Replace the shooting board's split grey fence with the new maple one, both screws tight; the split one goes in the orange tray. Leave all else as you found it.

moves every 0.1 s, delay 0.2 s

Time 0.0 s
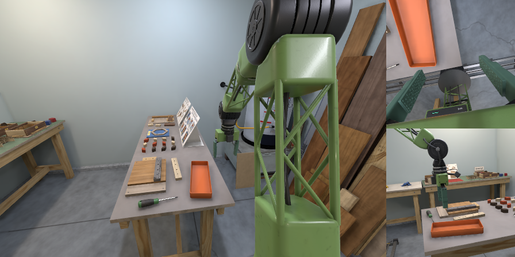C523 R543616425500600500598500518104e542488329

hold
B500502499
B500506497
B500513495
B501520493
B501526490
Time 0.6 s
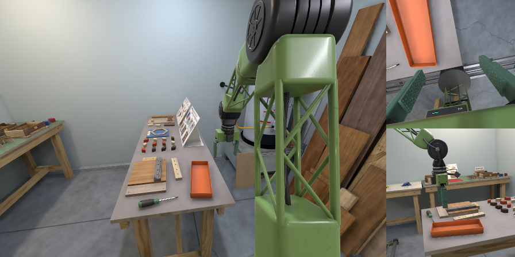C523 R543616425500600500598500518104e543488330

B500532487
B500538485
B500543483
B499548481
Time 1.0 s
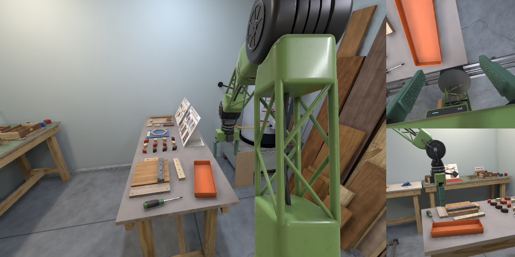C523 R543616425500600500598500518104e544488330

B498552480
B498556479
B497560477
B495563475
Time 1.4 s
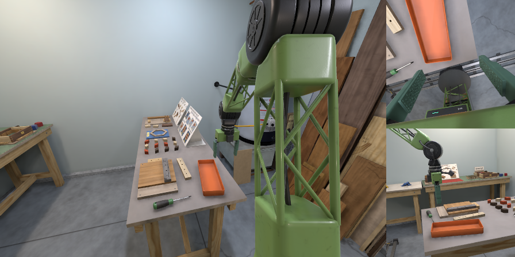C523 R543616425500600500598500518104e545488330

B493565474
B492566474
B491567474
B489567474
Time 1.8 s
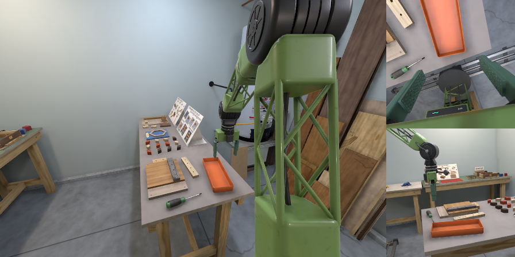C523 R543616425500600500598500518104e545488331

B488566474
B487565474
B486564475
B485561476
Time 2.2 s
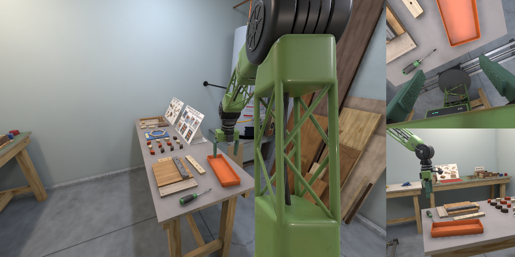C523 R543616425500600500598500518104e545488331

B484557477
B485554478
B485550479
B485545481
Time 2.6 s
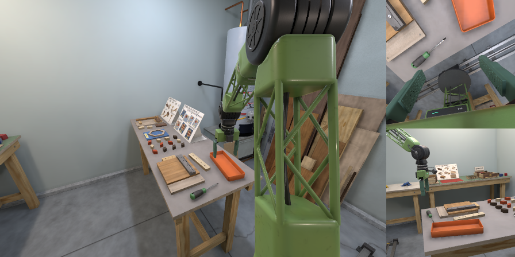C523 R543616425500600500598500518104e544488331

B487540483
B488535486
B489529488
B491523490
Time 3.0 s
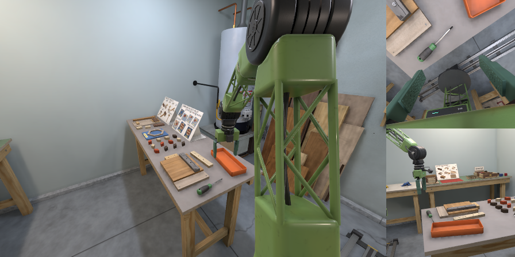C523 R543616425500600500598500518104e544488330

B493518492
B495512495
B497506498
hold
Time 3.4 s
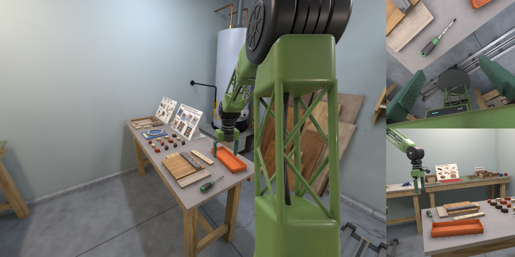C523 R543616425500600500598500518104e543488330

hold
hold
hold
R499502499499498499460
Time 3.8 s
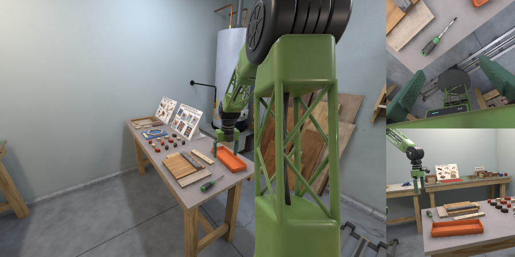C523 R543616425500600500598500518104e542488329

R497510497494490492460
R494518495489482484460
R492522495487478481462
R492521495487476480500
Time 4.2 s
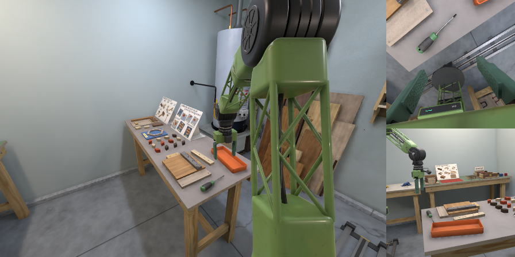C523 R542619424509599494596493528088e541489332

R492521496488476480500
R492521497488476480500
R493519498489475481500
R492520500490474482500
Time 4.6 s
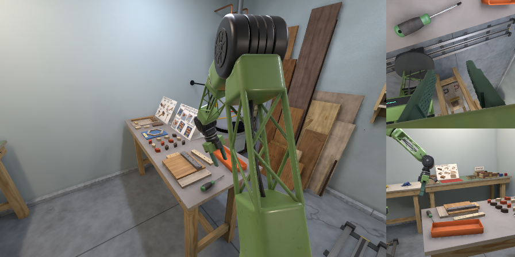C523 R539629422541590485574476563057e529495344

R491519500490473482500
R490519501491473482500
R490520502492473483500
R489519502493472484500
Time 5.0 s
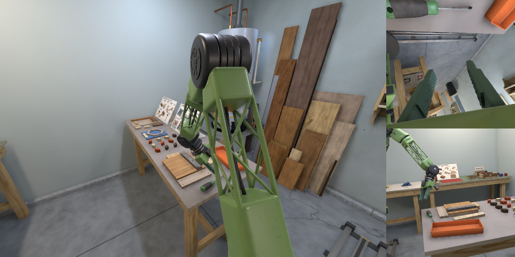C523 R535637422569572495535473590057e516502353

R488520503493472484500
R487520503493471485500
R486521505494471486500
R486521504495470487500
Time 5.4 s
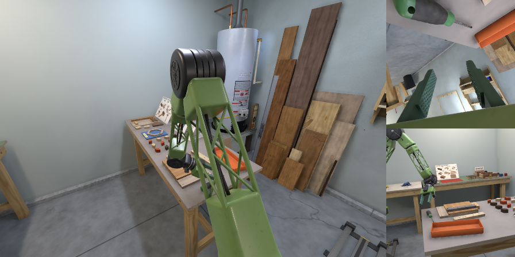C523 R530646423582554520488482598057e502509359

R486522505494470488500
R487521504495472490500
R491514503497482495500
hold
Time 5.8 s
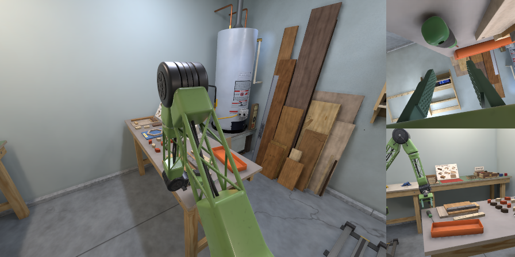C523 R524656426574542552444497583057e492517364

hold
hold
hold
hold
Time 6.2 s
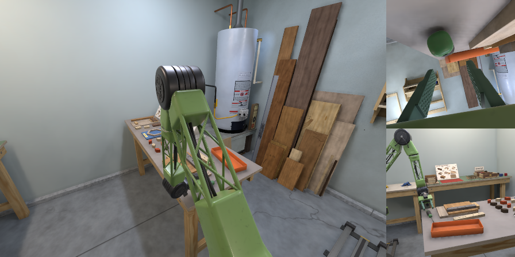C523 R522658426569541559435500576057e490519367

R501500500
R501499500500500499500
R501499500
hold
hold
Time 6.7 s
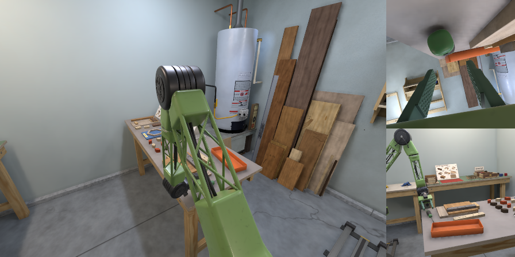C523 R523658426570540559435500576057e490519367

R503509503
R505517505
R505520505
R503517503
R502515502
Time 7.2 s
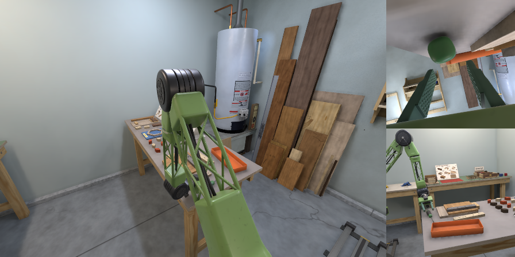C523 R524662427570540559435500576057e489522370

R501512501
R500506500
R500503500
hold
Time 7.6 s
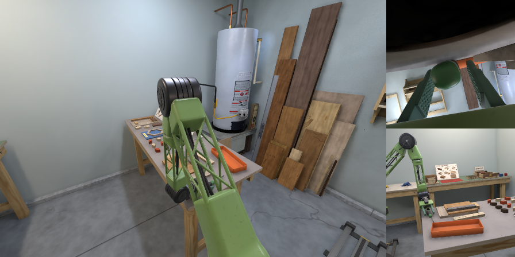C523 R525668428570540559435500576057e488528376

R500500500500500500460
R500500500500500500460
R500500500500500500460
R500500500500500500460
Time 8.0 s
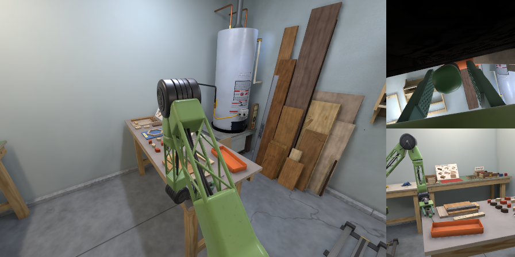C523 R525669428570540559435500576057e488529377

R500500500500500500464
hold
hold
hold
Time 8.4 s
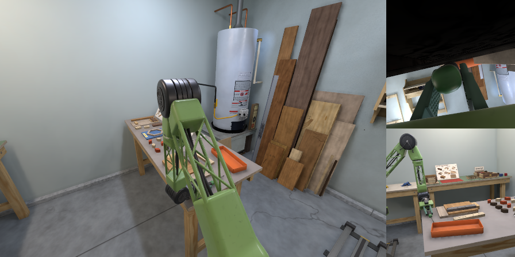C523 R525669428570540559435500576033e488529377

R498488502500502499500
R494476506499505498500
R488471511499509497500
R481472518498512496500
R475474522497513496500
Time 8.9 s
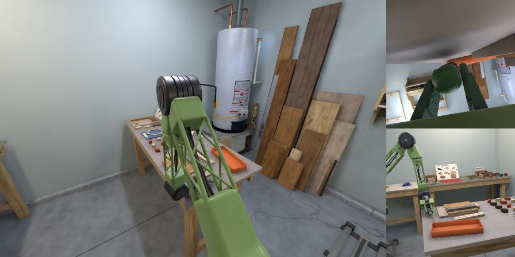C523 R524664429572540556438502579033e488525373

R471475525496513497500
R468479528495513499500
R467481529494513500500
R467483530493512502500
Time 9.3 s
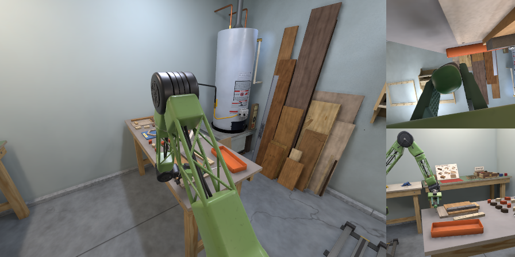C523 R514652439584539539455509589033e485524370

R467485531493512503500
R468484530493512505500
R468486531492511507500
R470485530492509508500
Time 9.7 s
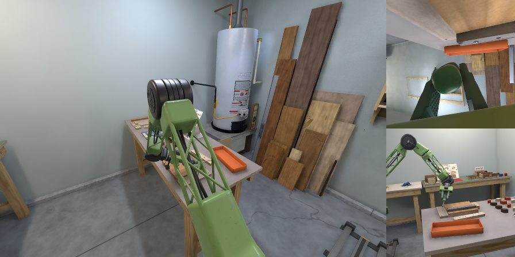C523 R499644452588544517473517595033e480530374

R472486530491508510500
R474485528491508511500
R475485528492507513500
R476486527492506514500
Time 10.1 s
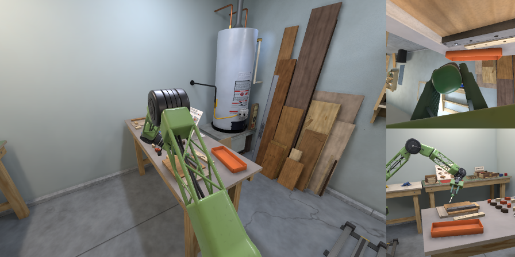C523 R485637465582557496485528595033e479539382

R479485526492505515500
R482486524493503517500
R483485522494502518500
R485486521494501519500
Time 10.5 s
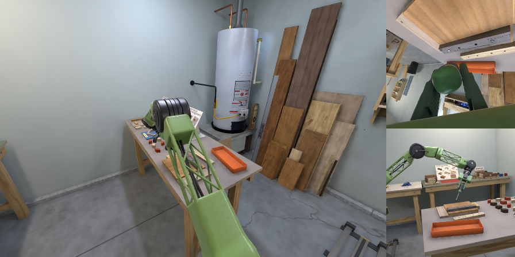C523 R473631477567572481487537592033e479549391

R486489521495499520500
R489489518496498521500
R490489516497497521500
R492492515498496522500
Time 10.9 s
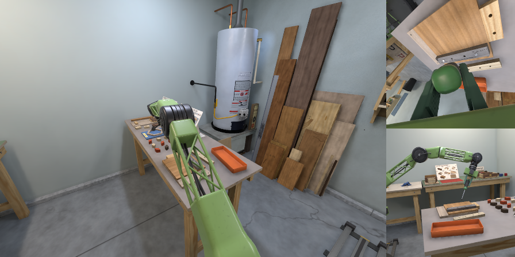C523 R466624487543586473476540588033e484556398

R494494513499495523500
R496497512501494524500
R497499511503493524500
R498503509504492523500
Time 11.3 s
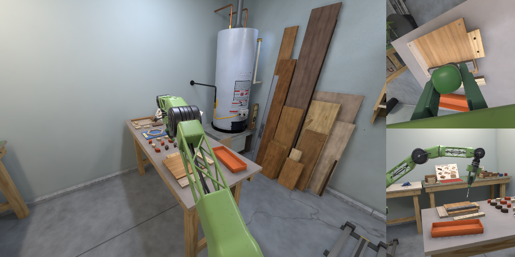C523 R461620493514595472457532585033e492558403

R500507507504491522500
R499513505504493517500
R499515503503496511500
R499511501502498505500
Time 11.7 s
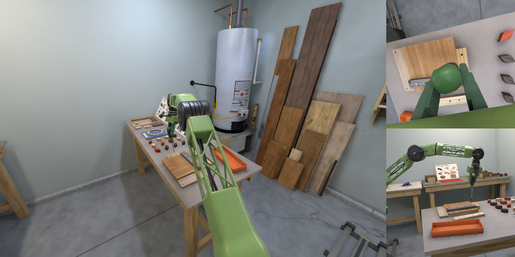C523 R460621497483596476439509578033e502552402

hold
R501500499500500500500
hold
hold
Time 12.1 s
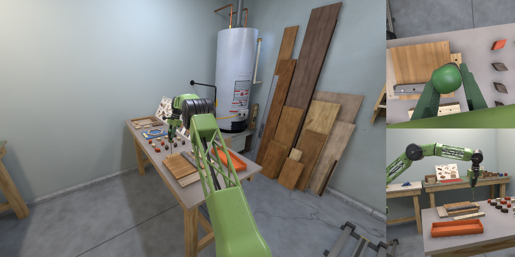C523 R459626498474594478435500576033e505550402

hold
hold
R500501500
hold
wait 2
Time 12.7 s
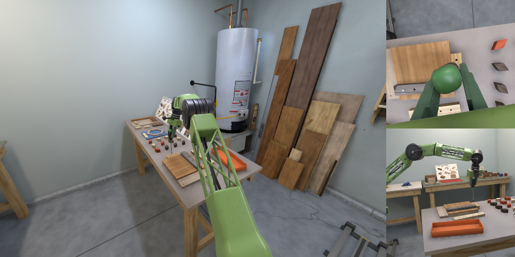C523 R459626498474594478435500576033e505550402

R495503501
R491507502500500501500
R492509501
R496508500
R497509500
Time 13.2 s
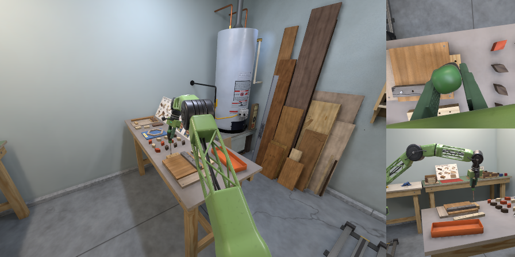C523 R457628499474594478435500576033e504551402

R498511499500500499500
R498511498502500498500
R497510498503500497500
R497511497503500497500
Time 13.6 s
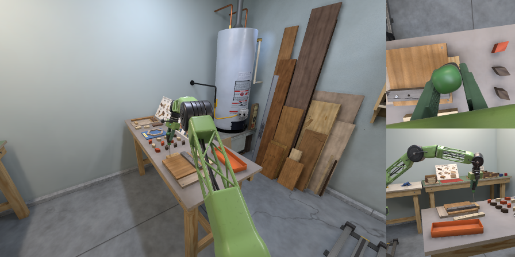C523 R456632498474594478435500576033e503553403

R498511497502500497500
R499505498502500498500
hold
hold
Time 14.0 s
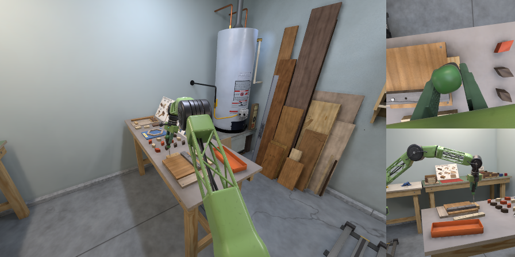C523 R455637497478596482435500576033e501551401

hold
R500500500500500500519
hold
hold
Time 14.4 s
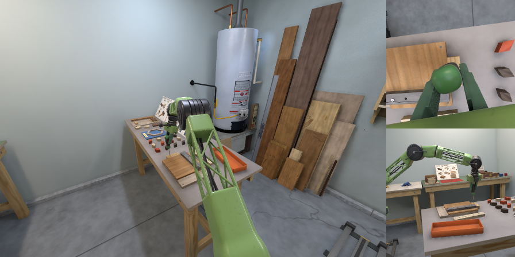C523 R455637497479596482435499576033e501550401

hold
R500500500500500499500
R500500501504500495500
R500500501508500491500
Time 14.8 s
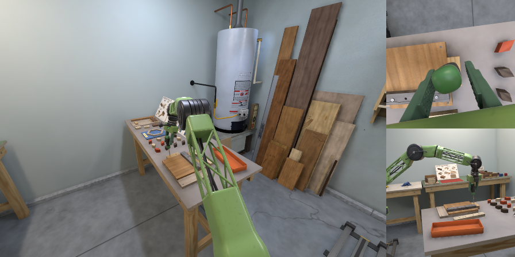C523 R455637497479596482435499576052e501550401

R501499500510500488500
R501500501510500488500
R501498501510500488500
R501498501510500489500
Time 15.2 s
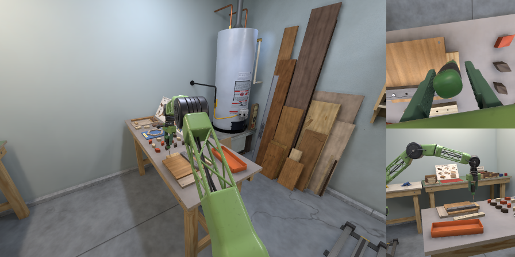C523 R455638498490599492435500576052e497547397

R501500500506500493500
R500499500
R500500500501500499500
R500500500
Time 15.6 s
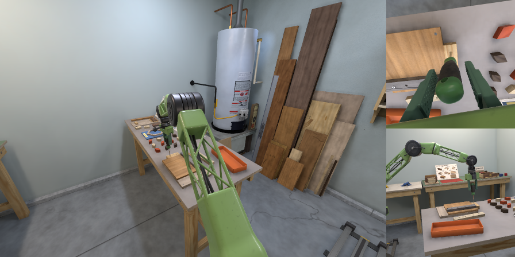C523 R455637498505600504435500576052e492542392

hold
R500500500500500500460
R500500500500500500460
R500500500500500500460
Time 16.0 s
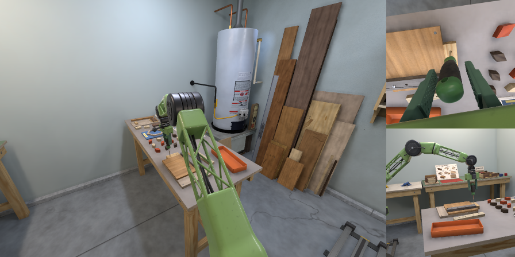C523 R455637498506600505435500576052e492542391

R500501500500500500460
R500500500500500500490
R500500500500500500490
R500498500500500500490
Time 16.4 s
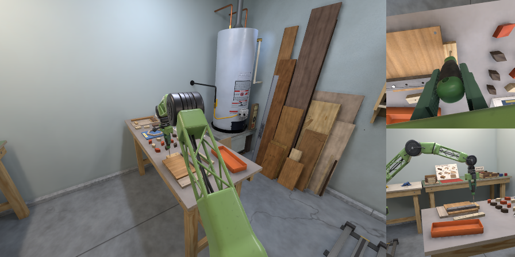C523 R455637498506600506435500576033e492542391

R500489499
R500478498500502500500
R504475496500509501500
R509479494500518501500
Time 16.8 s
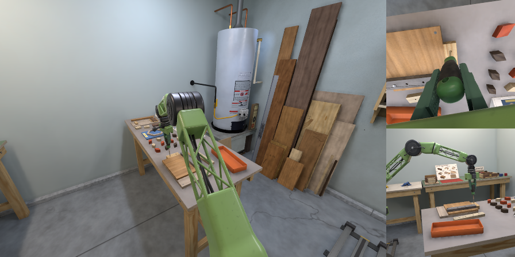C523 R455635498506600505435500576033e492541390

R516483491500527501500
R519487488500533502500
R522491486500536502500
R523492487501537502500
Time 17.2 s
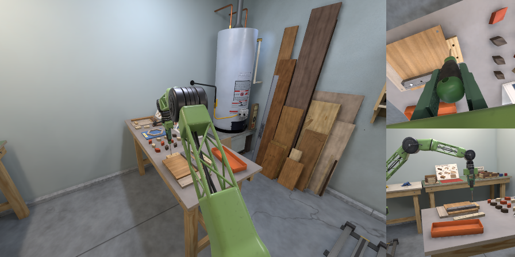C523 R459626495505600505457498590033e495536387

R524493486501537502500
R524493486501537502500
R523494486500538502500
R524494486500538501500
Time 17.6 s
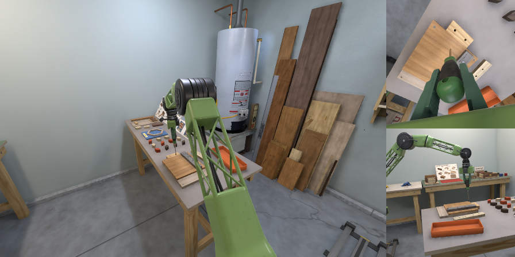C523 R469622489504600503513496599033e502528381

R524495486500537501500
R523495486500537501500
R524496486500537501500
R524496486500537501500
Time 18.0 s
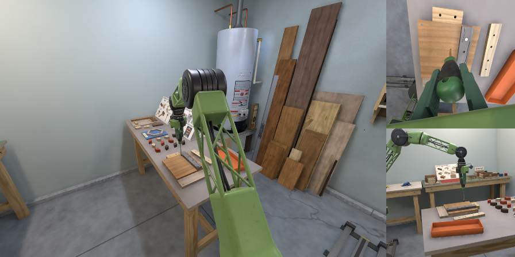C523 R480620483503600502565496576033e509521376

R524495485500537501500
R524497486500538501500
R523497487500538501500
R523498486500537501500
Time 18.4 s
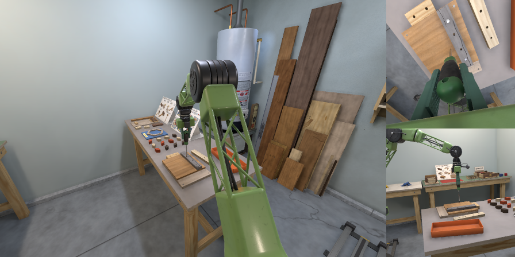C523 R490618476502600501596498528033e515515371

R524500486500536501500
R522502487500535501500
R516509491500527500500
R510512494499518500500
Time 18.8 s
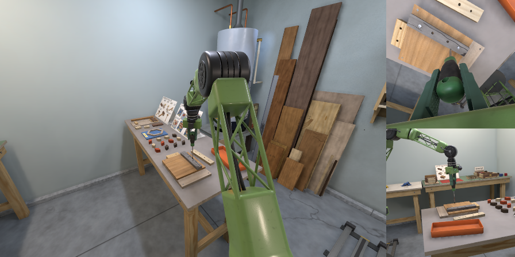C523 R501617470501600500596500470033e521510365

R504508497500509500500
R501503499
R500499500500500500500
hold
